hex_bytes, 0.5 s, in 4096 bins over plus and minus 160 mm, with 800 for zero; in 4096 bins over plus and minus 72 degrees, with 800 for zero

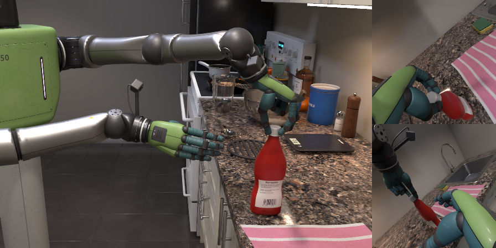R 57 319 850, 86 28 43, 48 -14 -87, 96, tips 16 -12 123, 21 106 124, 4 106 125, -13 107 122, -28 105 102. L 222 288 826, 1 100 0, -100 1 -5, 17, tips 15 -28 124, 23 -56 123, 6 -65 125, -10 -43 55, -22 -42 50. Camera 510, 1 32 95, 100 -3 0

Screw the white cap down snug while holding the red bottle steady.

8008008008008008000008008008008008008008008008008008008008008008007FF800800800800800C057F093685581275F83780A72C851800800800800800800
